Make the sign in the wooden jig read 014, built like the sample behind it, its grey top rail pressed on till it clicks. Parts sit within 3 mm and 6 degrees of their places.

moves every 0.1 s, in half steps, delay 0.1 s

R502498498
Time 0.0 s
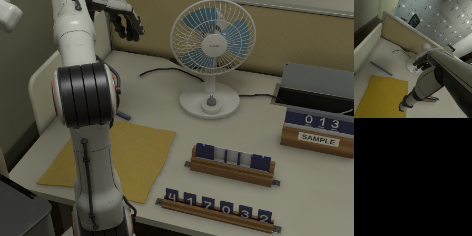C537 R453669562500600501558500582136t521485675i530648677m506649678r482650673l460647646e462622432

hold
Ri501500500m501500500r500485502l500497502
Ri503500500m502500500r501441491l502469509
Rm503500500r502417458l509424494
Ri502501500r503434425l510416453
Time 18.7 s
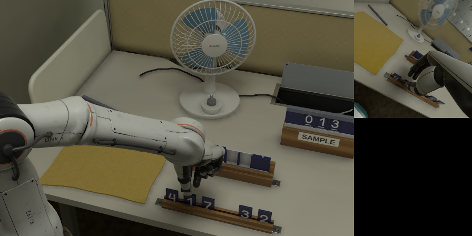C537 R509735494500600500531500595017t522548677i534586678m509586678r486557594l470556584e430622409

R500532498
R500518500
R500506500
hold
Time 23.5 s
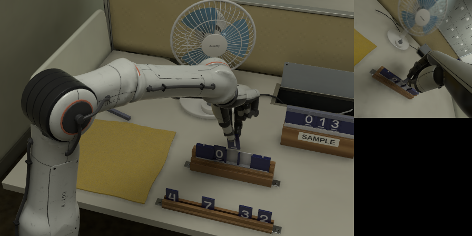C537 R539719527517599498532496595000t522556677i533578678m509577678r486560580l469560572e452623428

R500514504496498500500
R500512502
R500508500
R500506500500498498500
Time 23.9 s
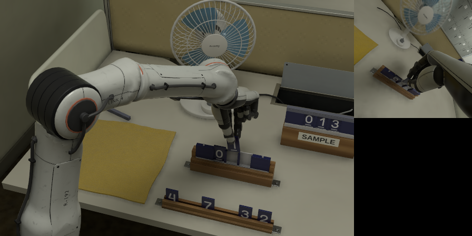C537 R539722528517598496531499595000t522556677i533578678m509577678r486560580l469560572e453624429

R500502502
R499498506500496500500
R495496506
R492498501502498502500
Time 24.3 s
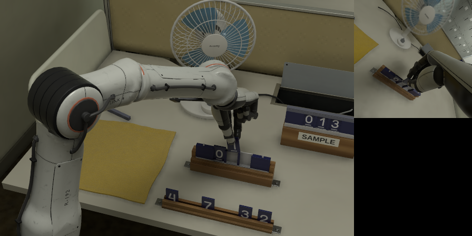C537 R539722529518598496530499596000t522556677i533578678m509577678r486560580l469560572e454624430

R498500498503500508500
R506500497505500514500
R510504495504500518500
R510504495507500517500
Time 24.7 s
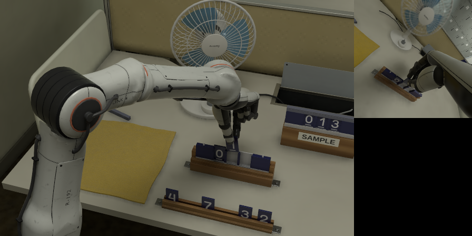C537 R538722530514599497529498596000t522556677i533578678m509576678r486560580l469560572e455625431

R510506495507502515500
R507506495503504510500
R502506496
R500502498
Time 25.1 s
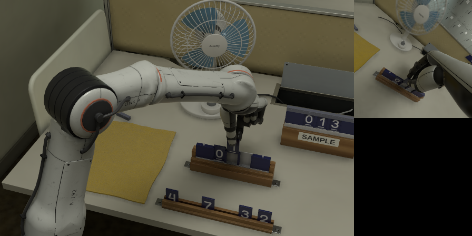C537 R540724529502600501530498595000t522556677i533578678m509576678r486560580l469560572e460626433

R500498498502500500500
hold
R498498498500500500500
hold
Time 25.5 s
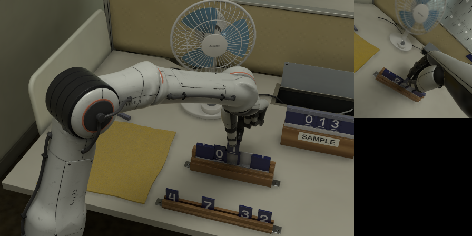C537 R540725529501600502531498595000t522556677i533578678m509577678r486560580l469560572e460626433

hold
hold
R500506498
R500516498500502500500
R500524498
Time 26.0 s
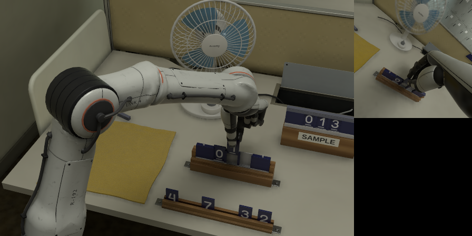C537 R540725529501600502531498595000t522556677i533578678m509577678r486560580l469560572e460626433

R498524498
R498520496
R498514498t500512496i499495498m499493497r500501499
R500506498t500504499i500498499m500498499
